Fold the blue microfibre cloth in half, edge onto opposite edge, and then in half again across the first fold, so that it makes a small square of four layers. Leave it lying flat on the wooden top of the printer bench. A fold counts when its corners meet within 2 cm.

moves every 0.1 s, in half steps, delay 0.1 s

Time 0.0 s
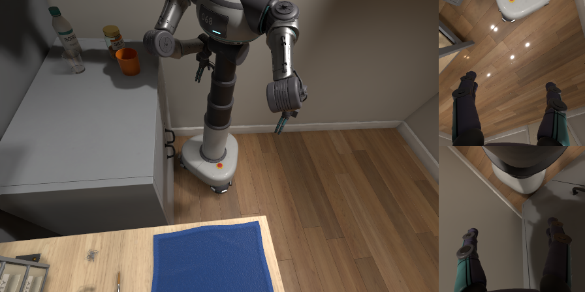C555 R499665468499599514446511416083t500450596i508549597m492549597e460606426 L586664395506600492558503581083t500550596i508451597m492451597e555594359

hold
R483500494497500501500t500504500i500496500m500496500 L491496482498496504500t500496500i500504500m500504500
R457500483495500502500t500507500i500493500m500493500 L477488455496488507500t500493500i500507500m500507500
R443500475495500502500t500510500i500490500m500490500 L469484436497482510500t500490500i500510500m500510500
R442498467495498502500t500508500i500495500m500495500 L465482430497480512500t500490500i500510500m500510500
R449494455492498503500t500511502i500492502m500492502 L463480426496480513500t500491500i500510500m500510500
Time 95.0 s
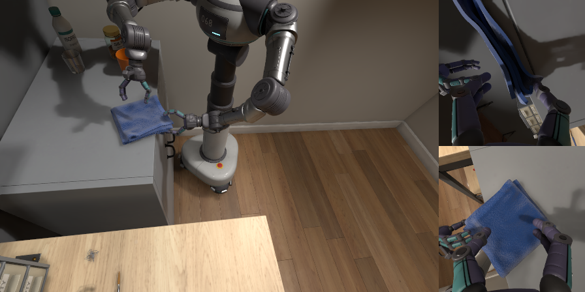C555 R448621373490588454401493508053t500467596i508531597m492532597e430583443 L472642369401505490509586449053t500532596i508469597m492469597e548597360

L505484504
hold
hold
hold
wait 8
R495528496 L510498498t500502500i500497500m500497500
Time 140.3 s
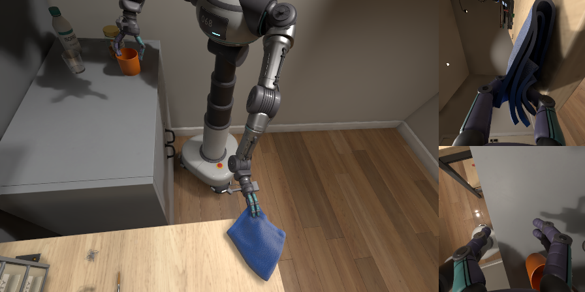C555 R441603402489588454401493509053t500467596i508531597m492532597e422575471 L545659298524507403498600507003t500510596i508497598m492496597e545608367

hold
Lt500475484i500520487
Lt500484491i500510493m500510493
Lt500501498i500493498m500493498
Lt500512500i500482499m500482499
Lt500514500i500481499m500482499
Lt500513500i500484499m500485500
Lt500505500i500493500m500494500
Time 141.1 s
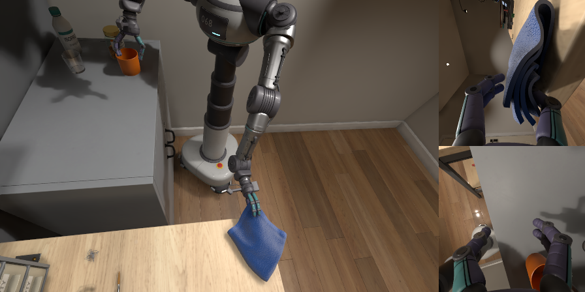C555 R441603402489588454401493509053t500467596i508531597m492532597e422575471 L545659298524507403498600507025t500519596i508483597m492483596e545608367

Li500499500
L498500504t500502500i500498500m500498500
L496506513502502501500t500503500i500497500m500496500
L492510525504502500500t500502500i500498500m500498500
L492510534504502500500t500504500i500496500m500495500
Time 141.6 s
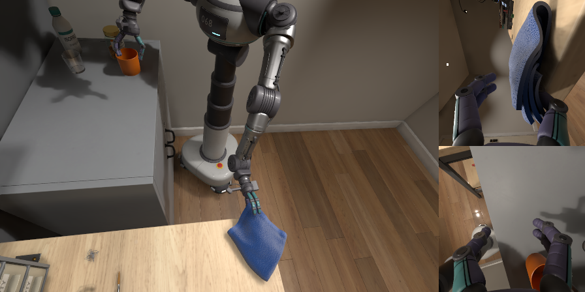C555 R441603402489588454401493509053t500467596i508531597m492532597e422575471 L544660299523508403498600507040t500526596i508475596m492475596e545608366

L492510539505502503500t500507500i500493500m500493500
L491508547508502502500t500509500i500491500m500491500
L490506553513502502500t500507500
L488506556512504503500m500496500e508478488
L490504553512504503500i500498500
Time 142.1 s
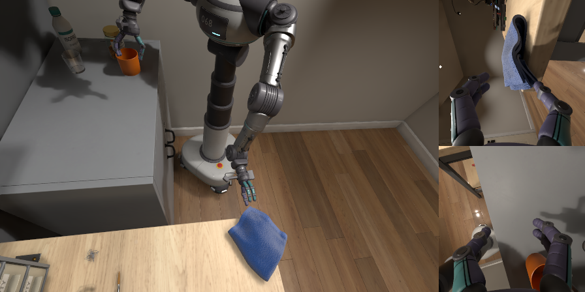C555 R441603402489588454401493509053t500467596i508531597m492532597e422575471 L542662311521515404497599515058t500535596i508466597m492466597e545603363

L494502530
hold
hold
L502500501
hold
L500496500501500503500
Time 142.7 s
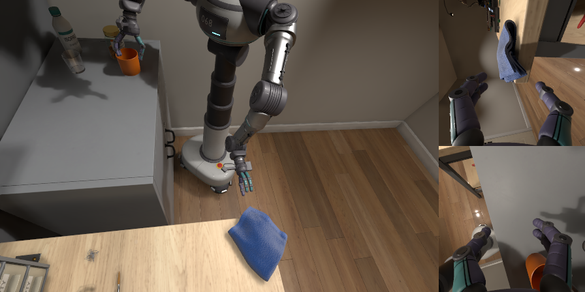C555 R441603402489588454401493509053t500467596i508531597m492532597e422575471 L540663318519520404496598520061t500536596i508464597m492464597e546601362

L500486500502496514500
L501476498503494526500
L501470498505492531500
L501470498504492533500
L502470496504492533500
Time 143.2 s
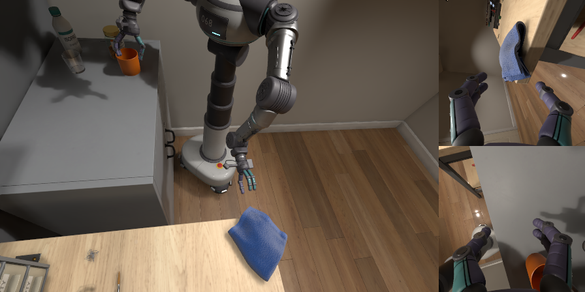C555 R441603402489588454401493509053t500467596i508531597m492532597e422575471 L540658318519527406476595522061t500536596i508464597m492464597e549595359

L502470496503492530500
L501468498503492530500
L502470496505490531500
L503470488505490531500
L505472480503490530500
